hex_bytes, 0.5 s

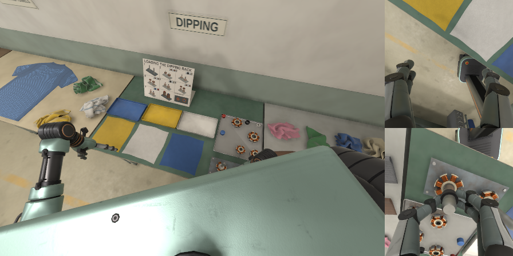R 304 763 143, 0 100 0, -99 0 -11, 25, tips 0 -22 145, 12 20 146, -12 20 146. L -478 640 209, 0 100 0, 97 0 23, 126, tips 0 75 145, 12 -74 147, -12 -74 147. Base. Camera 874, 0 88 48, 100 0 0

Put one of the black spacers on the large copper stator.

8027FF8A5800800800EB5800800800800800800800800800800800800800800800000800800800800800800800800800800800800
